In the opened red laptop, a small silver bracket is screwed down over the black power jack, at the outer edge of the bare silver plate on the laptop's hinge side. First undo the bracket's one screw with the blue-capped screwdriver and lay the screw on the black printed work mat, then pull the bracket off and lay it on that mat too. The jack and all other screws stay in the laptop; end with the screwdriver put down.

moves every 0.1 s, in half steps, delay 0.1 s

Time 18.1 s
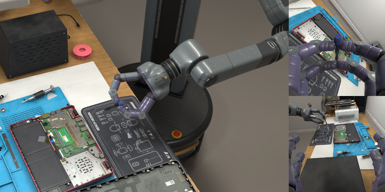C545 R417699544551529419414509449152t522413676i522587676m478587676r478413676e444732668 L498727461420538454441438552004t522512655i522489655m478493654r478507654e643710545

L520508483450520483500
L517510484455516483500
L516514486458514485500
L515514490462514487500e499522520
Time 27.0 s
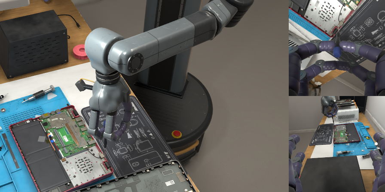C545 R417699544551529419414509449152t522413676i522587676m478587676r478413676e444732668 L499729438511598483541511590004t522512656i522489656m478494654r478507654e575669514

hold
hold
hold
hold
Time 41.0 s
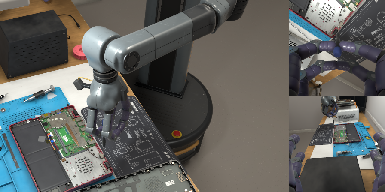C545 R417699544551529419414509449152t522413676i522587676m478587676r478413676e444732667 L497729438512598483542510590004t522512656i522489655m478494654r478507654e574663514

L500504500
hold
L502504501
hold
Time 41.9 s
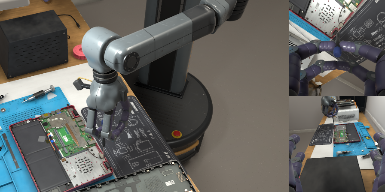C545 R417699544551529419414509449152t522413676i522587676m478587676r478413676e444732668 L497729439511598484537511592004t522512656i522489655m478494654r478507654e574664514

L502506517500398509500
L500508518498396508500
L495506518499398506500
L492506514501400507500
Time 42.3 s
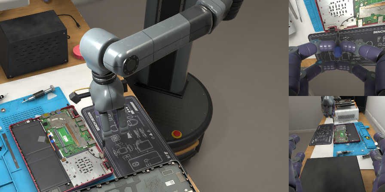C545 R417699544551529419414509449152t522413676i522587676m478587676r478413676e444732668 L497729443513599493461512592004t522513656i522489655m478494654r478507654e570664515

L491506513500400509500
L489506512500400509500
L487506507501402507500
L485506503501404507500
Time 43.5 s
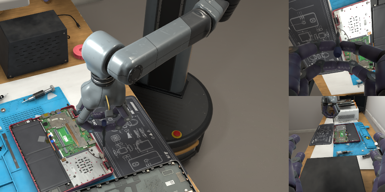C545 R417699544551529419414509449152t522413676i522587676m478587676r478413676e444732668 L491730446501600504404502473004t522513656i522489655m478494654r478507654e568666516

L489504492500410509500
L488504489500406509500
L489504487500404509500e514516499
L492504485500404509500
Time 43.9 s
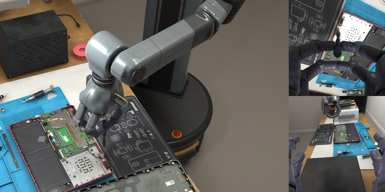C545 R417699544551529419414509449152t522413676i522587676m478587676r478413676e444732667 L488730444493600501443497418004t522513656i522489655m478494654r478507654e570667516

L498504483500406509500
L499504484500406509500
L502504483497406510500
L505504482498406508500
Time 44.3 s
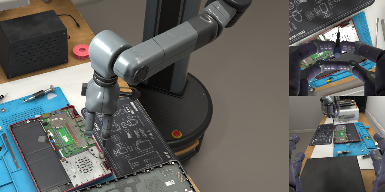C545 R417699544551529419414509449152t522413676i522587676m478587676r478413676e444732668 L487729440489599493512494401004t522512656i522489655m478494654r478507654e573669515

L508504486500406509500
L510504485498408508500
L512504486498410508500
L513504489498410508500t500486492i499522485e504516502
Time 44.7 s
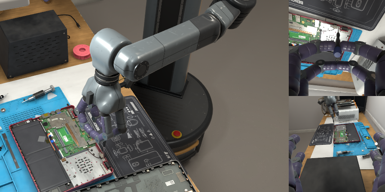C545 R417699544551529419414509449152t522413676i522587676m478587676r478413676e444732668 L489729437491598484574496433004t522513656i522489655m478494654r478507654e577670514

L515504492498408508500e497536505
L515504497498406508500e494532506
L517504498498406508500
L518506500498406508500
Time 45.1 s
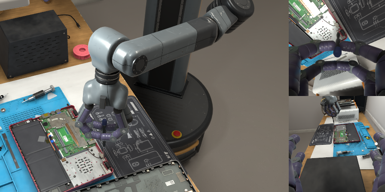C545 R417699544551529419414509449152t522413676i522587676m478587676r478413676e444732668 L492729436498598479600502498004t522512656i522489655m478494654r478507654e576675515

L517506502498404508500
L512506502499430506500
L506506501499470502500
hold
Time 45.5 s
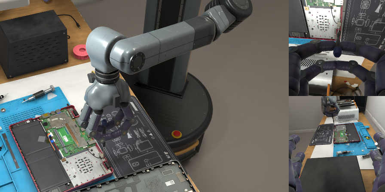C545 R417699544551529419414509449152t522413676i522587676m478587676r478413676e444732668 L495729436505598480584507553004t522512656i522489655m478494654r478507654e575675515

hold
L500504500
L500498500
L500492500499506497500
L495490497500542496500
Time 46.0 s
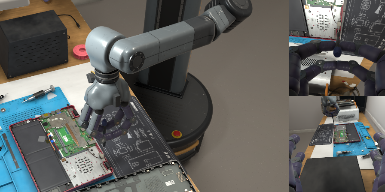C545 R417699544551529419414509449152t522413676i522587676m478587676r478413676e444732668 L495728436505598479584507554004t522512656i522489656m478494654r478507654e575675515

L487492495501580494500
L483496498502594492500e514472494
L484500501502594492500e514470494
L487498500502594492500
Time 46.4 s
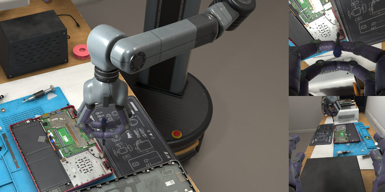C545 R417699544551529419414509449152t522413676i522587676m478587676r478413676e444732667 L492727436498598479600501497004t522512656i522489656m478494654r478507654e577672514

L486500504502592492500
L487500507501590494500
L488502510501590494500
L489502512501590494500
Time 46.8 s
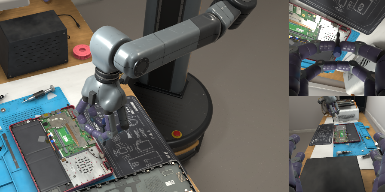C545 R417699544551529419414509449152t522413676i522587676m478587676r478413676e444732668 L489727437491598484574496432004t522512656i522489656m478494654r478507654e577670514

L492500514502590492500
L497500514502592492500
L497500514502592492500
L501502516499592493500
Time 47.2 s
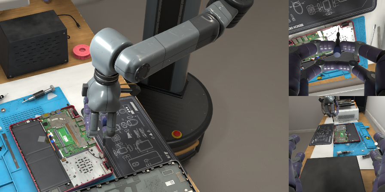C545 R417699544551529419414509449152t522413676i522587676m478587676r478413676e444732668 L487728440489599493511495401004t522512656i522489656m478494654r478507654e575669515

L502500517499594493500
L509500514502594492500
L509500514503594490500
L510502512500594491500
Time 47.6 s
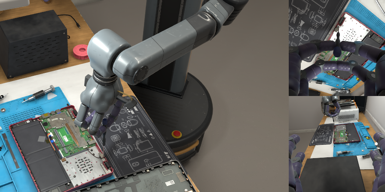C545 R417699544551529419414509449152t522413676i522587676m478587676r478413676e444732668 L488728444493600501442497419004t522512656i522489656m478494654r478507654e571668515

L513500509500594491500
L516500508502594492500
L515498506502592492500
L515500501500592491500
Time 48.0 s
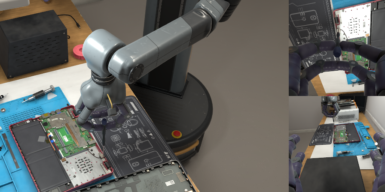C545 R417699544551529419414509449152t522413676i522587676m478587676r478413676e444732668 L492728446501600504402502478004t522512656i522489656m478494654r478507654e568666516

L516500499502594492500
L516498495502596492500
L516498491500598491500
L515498490500598491500
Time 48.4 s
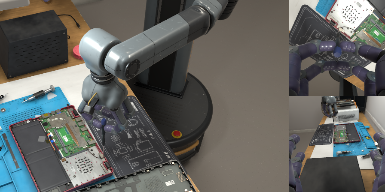C545 R417699544551529419414509449152t522413676i522587676m478587676r478413676e444732668 L495728445510600501414508550004t522512656i522489656m478494654r478507654e567664516

L511498488502598492500
L508498486502598492500
L506498485502600492500
L504498484501602489500
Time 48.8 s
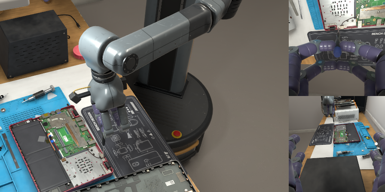C545 R417699544551529419414509449152t522413676i522587676m478587676r478413676e444732667 L498728442514599492473511596004t522512656i522489656m478494654r478507654e569663516

L500498482500602491500
L497498485501586494500
L499500493502544496500
L498504499
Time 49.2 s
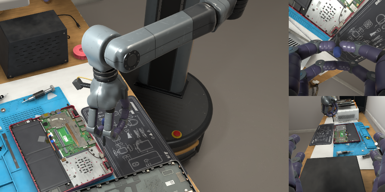C545 R417699544551529419414509449152t522413676i522587676m478587676r478413676e444732667 L497727438511598484540510591004t522512656i522489656m478494654r478507654e573662514

L500504500500500500500
L500502500
hold
L500500500500500500500
hold
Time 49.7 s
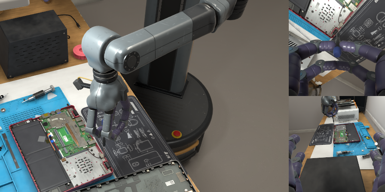C545 R417699544551529419414509449152t522413676i522587676m478587676r478413676e444732668 L497728438511598484542510590004t522512656i522489656m478494654r478507654e573663514

hold
L502500501
L502502501
L501504498
L500504500
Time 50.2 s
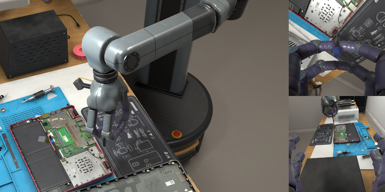C545 R417699544551529419414509449152t522413676i522587676m478587676r478413676e444732668 L497729438511598484542510590004t522512656i522489656m478494654r478507654e573663514

L500504500
L502506501500494500500
L503506506500456504500
L504506514499416506500
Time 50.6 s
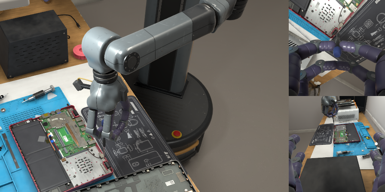C545 R417699544551529419414509449152t522413676i522587676m478587676r478413676e444732668 L497729439512598484536511593004t522512656i522489656m478494654r478507654e573663514

L501508516499400506500
L498508517498398508500
L496506516498396508500
L494506515501396507500
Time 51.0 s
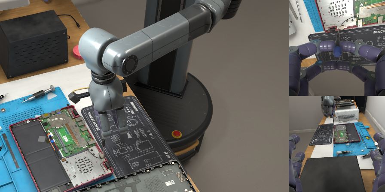C545 R417699544551529419414509449152t522413676i522587676m478587676r478413676e444732668 L497729442514599493462512592004t522512656i522489656m478494654r478507654e570663515

L491508513500398509500
L487506511498398508500
L486506509501400507500
L486506506501402507500
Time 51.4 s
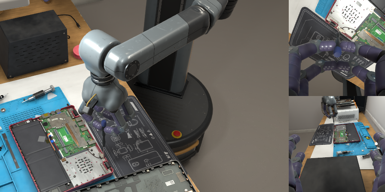C545 R417699544551529419414509449152t522413676i522587676m478587676r478413676e444732668 L495729445509600502407508537004t522512656i522489656m478494654r478507654e567664516

L484506501500402509500
L486506497500402509500
L487506495500404509500
L486506492500404509500
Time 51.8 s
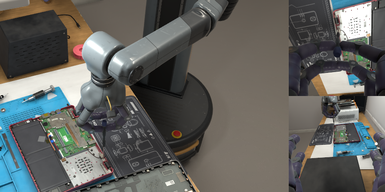C545 R417699544551529419414509449152t522413676i522587676m478587676r478413676e444732668 L491729446501600504404502472004t522512656i522489656m478494654r478507654e567665516

L488506489501404507500
L490506488501406507500e514516499
L493504487498406508500
L495504484498404508500
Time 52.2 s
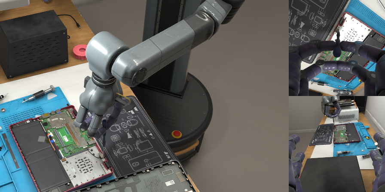C545 R417699544551529419414509449152t522413676i522587676m478587676r478413676e444732668 L488729443492600500455497411004t522512656i522489656m478494654r478507654e570667516

L498504483500406509500
L502504483500408509500
L504504484498408508500
L506504485498408508500
